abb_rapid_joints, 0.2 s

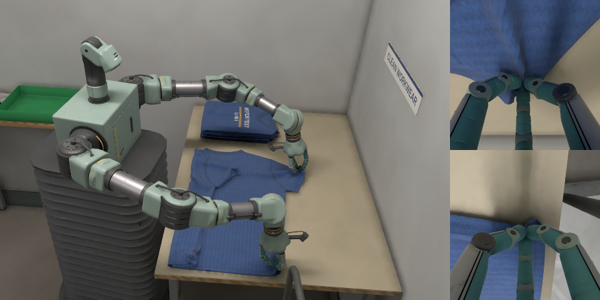R joints 88 22 -102 56 -113 83 -58, 677 -191 831, 16 2 -99, -35 -93 -8, 1, tips 0 -7 147, 7 6 147, -7 5 146. L joints 90 30 -108 50 116 -75 -8, 697 319 835, 23 4 -97, -62 78 -12, 3, tips 0 6 147, 10 -7 147, -8 -8 147. Torso joints 318. Base. Camera 680 -1142 1936, -16 80 -58, 97 22 4
T_ROB_R: MoveAbsJ [87.8,21.5,-102.0,55.7,-112.6,82.6,-57.7], vmax, fine, tool0;
T_ROB_R: g_MoveTo 1.0;
T_ROB_R: Set_thumb [0.0,-7.2,147.0];
T_ROB_R: Set_index [7.4,6.0,146.8];
T_ROB_R: Set_middle [-7.4,4.9,146.2];
T_ROB_L: MoveAbsJ [89.7,29.6,-108.2,50.4,115.6,-75.2,-8.0], vmax, fine, tool0;
T_ROB_L: g_MoveTo 3.0;
T_ROB_L: Set_thumb [0.0,5.7,147.0];
T_ROB_L: Set_index [9.6,-6.6,146.5];
T_ROB_L: Set_middle [-8.1,-7.6,147.2];
Set_torso [317.8];
Set_base [0.0,0.0,0.0];

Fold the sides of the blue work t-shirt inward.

T_ROB_R: MoveAbsJ [87.7,21.5,-102.0,55.6,-112.7,82.4,-57.7], vmax, fine, tool0;
T_ROB_R: g_MoveTo 34.4;
T_ROB_R: Set_thumb [0.0,20.6,127.6];
T_ROB_R: Set_index [-24.7,-14.5,118.2];
T_ROB_R: Set_middle [23.2,-12.9,118.9];
T_ROB_L: MoveAbsJ [89.8,29.8,-108.3,50.7,115.0,-74.8,-7.8], vmax, fine, tool0;
T_ROB_L: g_MoveTo 33.3;
T_ROB_L: Set_thumb [0.0,-22.1,127.7];
T_ROB_L: Set_index [-21.6,11.9,120.0];
T_ROB_L: Set_middle [23.5,13.8,118.3];
Set_base [0.2,0.0,0.0];
